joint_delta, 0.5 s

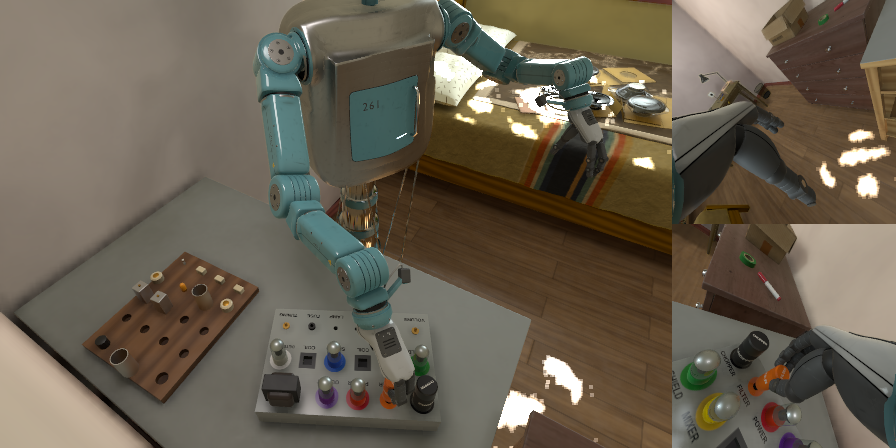R joints 45 15 -11 64 13 -67 9, 638 -307 135, 1 0 -100, 99 -11 1, 18, tips 15 32 124, 23 64 125, 5 65 125. L joints -9 55 18 122 51 -75 17, 397 423 205, 0 0 -100, -100 0 0, 96, tips 15 12 123, 21 -106 124, 4 -106 125. Torso joints 435. Base. Camera 862 -517 816, -64 32 -70, 47 88 -3

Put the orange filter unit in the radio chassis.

R497498500487499515499485t503532486i498482493m500482492 B500500500
